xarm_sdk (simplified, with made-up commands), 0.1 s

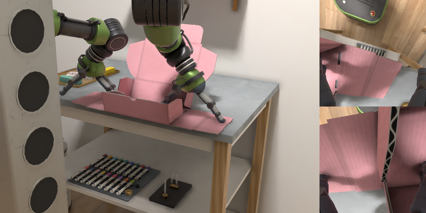R 468 -132 757, 8 0 -100, 4 100 0, 126, tips 0 -103 127, 12 103 128, -12 102 128. L 391 184 773, -1 5 -100, -22 97 5, 126, tips 0 103 127, 12 -104 127, -12 -102 129. Base. Camera -512 -556 1170, 83 45 -34, 48 -88 2
right.set_servo_cartesian([468.1, -132.5, 757.3, 179.7, 4.3, 177.5])
right.set_gripper_position(850)
right.move_thumb(0.0, -103.0, 126.6)
right.move_index(11.5, 103.0, 128.0)
right.move_middle(-11.5, 102.5, 128.4)
left.set_servo_cartesian([391.5, 184.2, 773.1, 177.0, 0.0, -167.2])
left.set_gripper_position(850)
left.move_thumb(0.0, 103.1, 126.6)
left.move_index(11.5, -104.1, 127.3)
left.move_middle(-11.5, -102.3, 128.6)
base.move(0.0, 0.0, 0.0)

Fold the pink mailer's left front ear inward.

right.set_servo_cartesian([465.8, -134.3, 747.2, 181.1, 4.1, 177.4])
right.move_thumb(0.0, -98.1, 130.6)
right.move_index(11.5, 93.5, 135.3)
right.move_middle(-11.5, 102.7, 127.9)
left.set_servo_cartesian([399.8, 220.9, 777.7, 176.9, 0.0, -167.3])
left.move_thumb(0.0, 103.2, 126.1)
left.move_index(11.5, -104.2, 127.3)
left.move_middle(-11.5, -102.3, 128.0)
base.move(0.0, -0.2, 0.0)
